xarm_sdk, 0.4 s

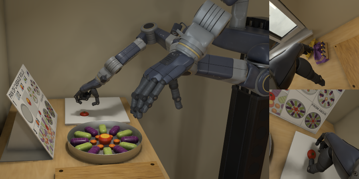R 504 -429 75, 3 -2 -100, 87 -49 4, 30, tips 16 15 109, 16 78 109, 6 44 75, -10 40 66, -21 39 59. L 580 379 387, 0 0 -100, -100 0 0, 96, tips 15 12 123, 21 -106 124, 4 -106 125, -13 -107 122, -28 -104 102. Base. Camera 945 1009 675, -41 -85 -32, -91 42 5
right.set_servo_cartesian([503.7, -429.1, 74.7, 178.0, 0.1, 60.6])
right.set_gripper_position(269)
right.move_thumb(15.8, 15.5, 108.9)
right.move_index(15.7, 78.1, 109.5)
right.move_middle(6.4, 43.6, 74.6)
right.move_ring(-10.0, 40.0, 65.9)
right.move_little(-21.2, 38.7, 59.1)
left.set_servo_cartesian([579.9, 379.1, 386.9, 179.9, 0.1, -90.0])
left.set_gripper_position(850)
left.move_thumb(15.1, 12.0, 123.1)
left.move_index(21.1, -105.7, 124.2)
left.move_middle(4.0, -106.2, 125.3)
left.move_ring(-12.5, -106.9, 121.5)
left.move_little(-28.1, -104.4, 102.2)
base.move(0.0, 0.0, 0.0)

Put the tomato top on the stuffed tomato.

right.set_servo_cartesian([503.5, -460.8, 70.2, 177.9, 0.0, 60.6])
right.set_gripper_position(293)
right.move_thumb(15.8, 14.1, 108.3)
right.move_index(15.6, 79.3, 109.7)
right.move_middle(6.4, 43.7, 74.7)
right.move_ring(-10.1, 40.0, 66.0)
right.move_little(-20.9, 38.8, 59.1)
left.set_servo_cartesian([580.0, 378.9, 386.9, 179.9, 0.1, -90.0])
